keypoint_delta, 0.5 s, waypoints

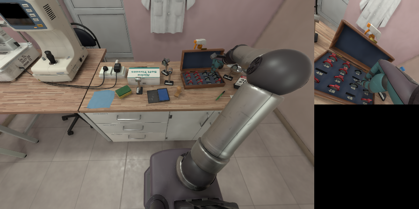R 375 489 636, 0 100 9, 3 -9 100, 0, tips 15 38 125, 17 51 125, 7 44 66, -10 41 59, -21 40 54. Base. Head -3 54. Camera 606, 0 81 58, 100 0 0

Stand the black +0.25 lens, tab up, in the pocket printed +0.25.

R501530474501501500501501500t501509497i501496498m500500500r500500500l500500500 B500500500
